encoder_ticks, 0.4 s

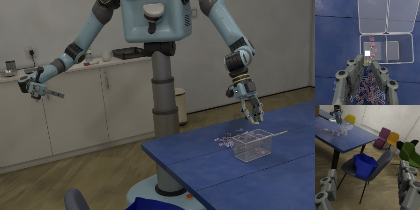R joints 11 37 59 -57 85 -127, 469 -354 195, 38 92 -10, 87 -32 38, 104. L joints 8 33 89 14 -78 47, 473 526 105, 29 33 -90, 72 -69 -2, 15. Torso joints 532. Camera 1722 669 548, -89 -37 -28, -36 93 -9
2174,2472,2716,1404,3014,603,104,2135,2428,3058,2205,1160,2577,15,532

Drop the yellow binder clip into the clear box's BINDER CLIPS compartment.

2175,2471,2715,1404,3015,602,104,2202,2389,2964,2137,1208,2582,8,532
